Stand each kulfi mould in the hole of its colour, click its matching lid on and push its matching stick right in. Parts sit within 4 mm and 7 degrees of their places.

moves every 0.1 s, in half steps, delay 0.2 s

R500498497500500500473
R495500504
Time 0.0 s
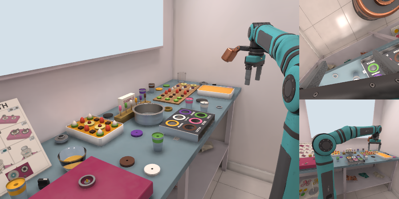C520 R623569499500600500427500432110

R487506512500498500500
R468518531500496500500
R449530552500492500500
R432542573500488500500
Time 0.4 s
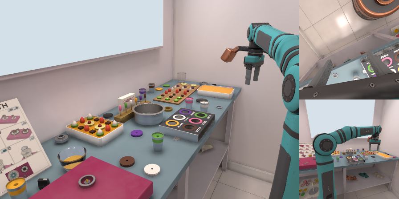C520 R622570501500600500428500431083

R418550588502486499500
R411556595501486502500
R408558598501486502500
R409560599501486502500
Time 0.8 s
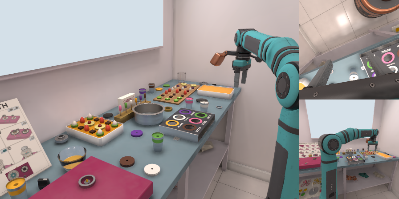C520 R610577515501600500432500426083

R408560601501486502500
R408558601501486502500
R408558601501486502500
R411560595503486500500
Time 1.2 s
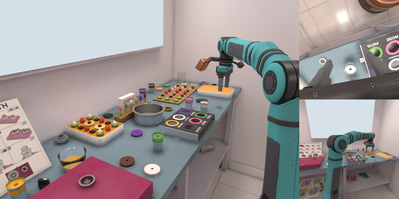C520 R594589534500600500439500421083

R419564585502486499500
R439560565500488500500
R460552540501492502500
R480536520501496502500
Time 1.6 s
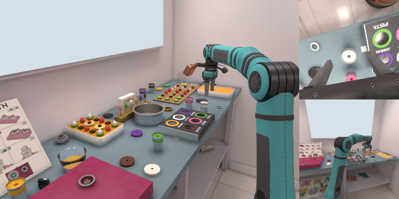C520 R582598547501600500445500417083

R492518506
hold
hold
hold
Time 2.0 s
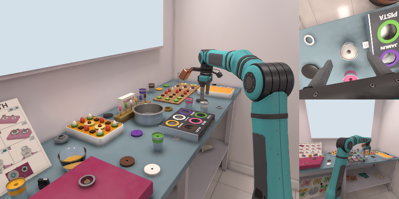C520 R580603550500600500446500416083

hold
hold
hold
R499494496
R501494494
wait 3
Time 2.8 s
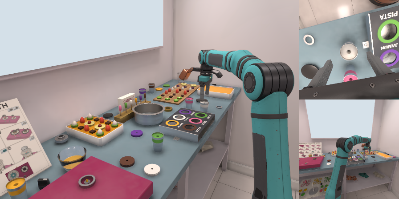C520 R580603550500600500446500416083

hold
R499504496
R499514496
R500530497
R500546497
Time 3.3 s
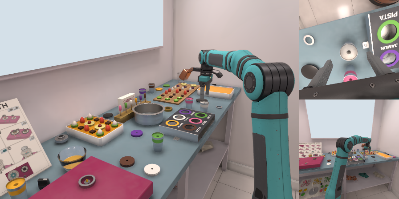C520 R580604549500600500446500416083

R502556496
R500560497
R500550497
R500536497
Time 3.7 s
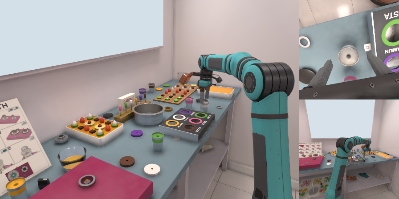C520 R580612549500600500446500416083

R500520497
hold
hold
R500498497500500500460
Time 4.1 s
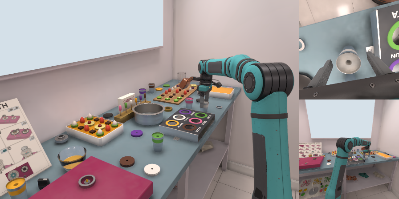C520 R580617549500600500446500416083

R500496497500500500460
R500496497500500500460
R500496497500500500460
R499496498500500500490
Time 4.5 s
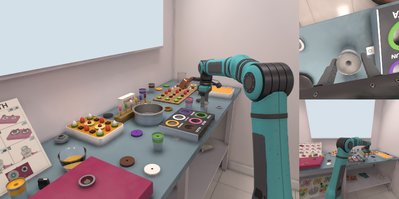C520 R580617549500600500446500416051

R500496497500500500490
R500496497500500500490
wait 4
R498484497
R498468497
R490440490
